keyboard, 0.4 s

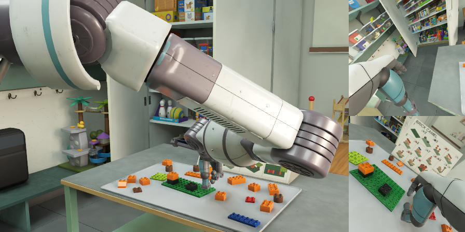R 125 480 1220, 2 100 4, 50 -4 86, 12, tips 24 36 133, 26 81 135, 9 54 92. L -436 56 1384, 0 100 0, 14 0 -99, 119, tips 22 14 152, 30 -130 154, 6 -130 154. Camera 522, 0 18 98, 100 1 0

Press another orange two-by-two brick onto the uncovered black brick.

R> d27 f16 s22 q3
